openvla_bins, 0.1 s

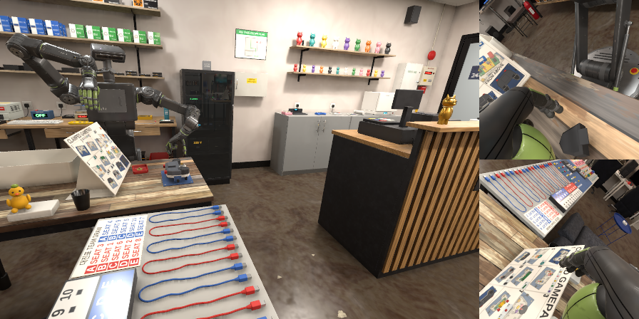R -712 -264 1108, -4 95 32, 42 31 -85, 96, tips 15 -12 123, 21 106 124, 4 106 125, -13 107 122, -28 104 102. L -391 -44 1405, -3 94 33, 100 5 -8, 80, tips 15 1 125, 23 -93 127, 6 -94 125, -10 -40 66, -21 -39 59. Base. Camera 1244, 4 -95 -32

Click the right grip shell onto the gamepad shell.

128 128 128 128 128 128 255 128 128 128 128 128 128 128 128 128 128 128 128 128 128 128 128 130 128 128 129 128 179 128 125 128 128 130 128 128 129 128 128 128 128 128 128 128 128 128 128
